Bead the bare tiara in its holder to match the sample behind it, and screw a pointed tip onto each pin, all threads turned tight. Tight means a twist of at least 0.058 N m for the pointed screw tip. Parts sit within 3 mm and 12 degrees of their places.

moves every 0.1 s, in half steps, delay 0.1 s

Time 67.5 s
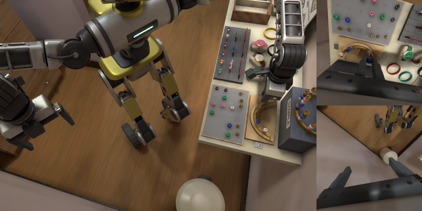C561 R419640305500600500583500556110e362605345 L582682349500600500530500596017e589618420

hold
hold
L500508500
L501518498
L500524500
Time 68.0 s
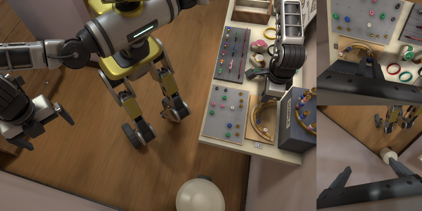C561 R419640306500600500583500556110e362605345 L582683349500600500529500596017e590618420

L500522500e500502496
L500520500
L500520500
L500528500
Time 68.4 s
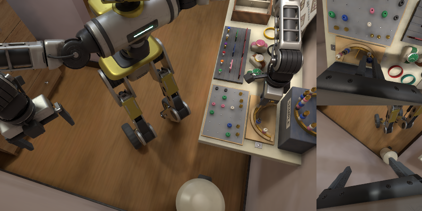C561 R419640306500600500583500556110e362605345 L582688349500600500529500596017e590619419

L500534500
L500528500
L500518500500500500508
hold
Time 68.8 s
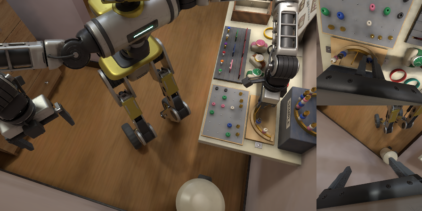C561 R419640306500600500583500556110e362605345 L582694349500600500529500596018e590622419

hold
hold
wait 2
L500488500
L499472502
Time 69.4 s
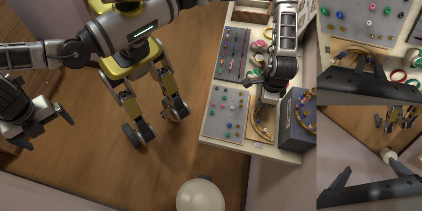C561 R419640306500600500583500556110e362605345 L582694349500600500529500596025e590622418

L492452508
L483444515
L471452523
L458472533
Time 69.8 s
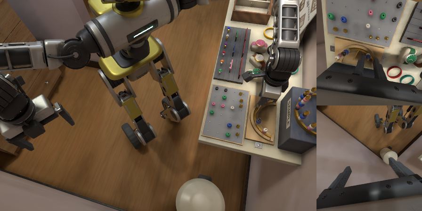C561 R419640306500600500583500556110e362605345 L580686350500600500529500596025e590619421

L443500548e502494531
L431524556e502498531
L430542560
L434552555501500503496
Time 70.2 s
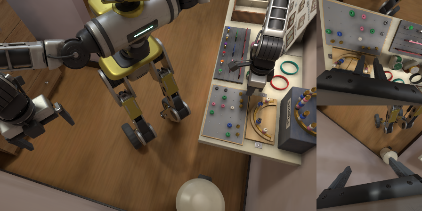C561 R419640306500600500583500556110e362605345 L569684360501600500529500596025e590617428

L444554546
L457548536
L472534521500500500500
L487520510
